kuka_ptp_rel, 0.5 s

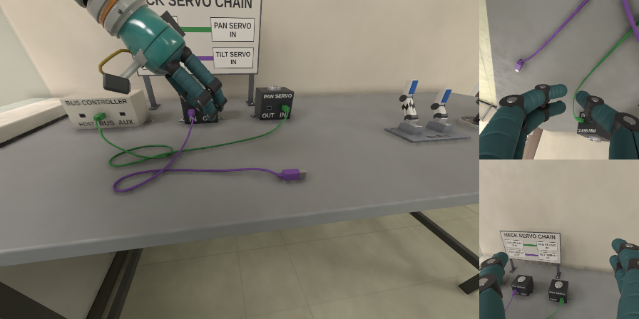R joints 68 38 6 127 50 -83 111, 518 -131 472, 83 56 -7, 56 -83 2, 126, tips 0 -75 146, 12 74 147, -12 74 147. L joints 56 69 -42 123 78 -59 -64, 460 131 100, 32 -52 -79, 64 74 -23, 12, tips 0 30 146, 12 1 140, -12 1 140. Torso joints 468. Base. Head 14 33. Camera 194 21 187, 81 20 -55, 24 -97 0

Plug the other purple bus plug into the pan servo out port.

L: PTP_REL {A1 12.96, A2 -12.64, A3 -10.84, A4 5.30, A5 -13.95, A6 -16.86, A7 6.22}
